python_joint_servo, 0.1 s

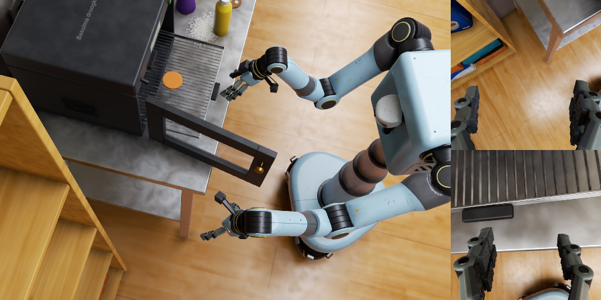R joints 36 -9 108 -14 -108 18, 589 -217 1051, 55 -8 -83, -36 -92 -15, 77. L joints 60 9 70 22 -107 130, 682 264 1089, 37 -24 -90, -77 -61 -16, 104. Torso joints 473. Camera 837 600 2580, -13 -35 -93, -99 11 9
right.servo_j([0.622, -0.156, 1.885, -0.250, -1.882, 0.311])
right.gripper.move(0.077)
left.servo_j([1.041, 0.161, 1.226, 0.385, -1.859, 2.268])
left.gripper.move(0.104)
torso.move(0.473)

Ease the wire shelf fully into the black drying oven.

right.servo_j([0.657, -0.119, 1.815, -0.207, -1.848, 0.335])
left.servo_j([1.043, 0.160, 1.223, 0.383, -1.858, 2.267])
